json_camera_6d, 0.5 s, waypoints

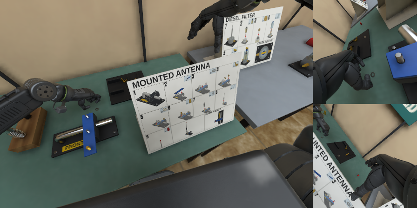R 141 -186 364, -1 58 82, -63 -64 44, 81, tips 13 -10 103, 18 89 104, 3 90 105, -11 90 102, -24 88 86. L -297 6 568, 1 58 82, -71 58 -41, 15, tips 14 -20 90, 14 -59 92, 5 -36 62, -8 -34 55, -18 -33 50. Base. Head -14 55. Camera 511, 0 -57 -82
{"right": {"position": [0.141, -0.186, 0.364], "rotation": [-0.777, 0.512, -0.365, -0.629, -0.638, 0.445], "gripper": 0.081, "thumb": [0.013, -0.010, 0.103], "index": [0.018, 0.089, 0.104], "middle": [0.003, 0.090, 0.105], "ring": [-0.011, 0.090, 0.102], "little": [-0.024, 0.088, 0.086]}, "left": {"position": [-0.297, 0.006, 0.568], "rotation": [0.706, 0.576, -0.414, -0.709, 0.578, -0.405], "gripper": 0.015, "thumb": [0.014, -0.020, 0.090], "index": [0.014, -0.059, 0.092], "middle": [0.005, -0.036, 0.062], "ring": [-0.008, -0.034, 0.055], "little": [-0.018, -0.033, 0.050]}, "base": [0.000, 0.000, 0.000], "head": [-0.243, 0.958]}

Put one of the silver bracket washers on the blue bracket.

{"right": {"position": [0.142, -0.186, 0.363], "rotation": [-0.777, 0.511, -0.367, -0.629, -0.638, 0.444], "gripper": 0.081, "thumb": [0.013, -0.010, 0.103], "index": [0.018, 0.089, 0.104], "middle": [0.003, 0.090, 0.105], "ring": [-0.011, 0.090, 0.102], "little": [-0.024, 0.088, 0.086]}, "left": {"position": [-0.299, 0.029, 0.611], "rotation": [0.696, 0.590, -0.411, -0.719, 0.568, -0.401], "gripper": 0.015, "thumb": [0.014, -0.020, 0.090], "index": [0.014, -0.059, 0.092], "middle": [0.005, -0.036, 0.062], "ring": [-0.008, -0.034, 0.055], "little": [-0.018, -0.033, 0.050]}, "base": [0.000, 0.000, 0.000], "head": [-0.242, 0.958]}
